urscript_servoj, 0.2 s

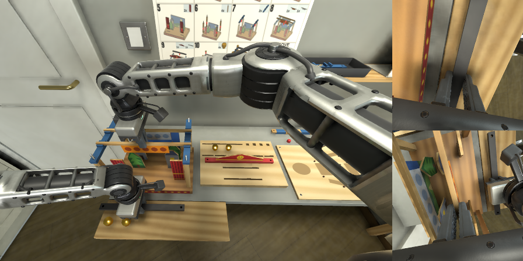R joints 89 -9 -98 67 -88 83 -6, 429 118 224, 0 0 -100, -99 13 0, 7. L joints 60 44 -104 115 53 -69 -17, 303 156 34, 0 0 -100, -99 13 0, 19. Torso joints 480. Base. Head -7 47. Camera 119 -10 593, 68 -8 -73, -12 -99 0
servoj([1.5596, -0.1589, -1.7042, 1.1717, -1.5322, 1.4406, -0.1098]) # right
rq_move(239) # right
servoj([1.0405, 0.7694, -1.8194, 2.0033, 0.9276, -1.2119, -0.3006]) # left
rq_move(211) # left
set_torso([0.480])
set_base([0.000, 0.000, 0.0000])
set_head([-0.1210, 0.8212])

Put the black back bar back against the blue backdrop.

servoj([1.5579, -0.1590, -1.7055, 1.1715, -1.5333, 1.4390, -0.1096]) # right
rq_move(206) # right
rq_move(230) # left
set_base([0.000, 0.000, -0.0001])
